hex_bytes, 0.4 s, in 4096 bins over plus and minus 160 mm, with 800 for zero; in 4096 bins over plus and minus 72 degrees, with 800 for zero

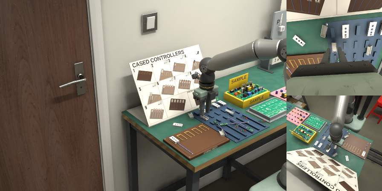R 266 813 1438, 0 100 0, 82 0 57, 25. Camera 857, -1 45 89, 100 2 0

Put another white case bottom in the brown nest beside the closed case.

7FD8028B8800800800C61
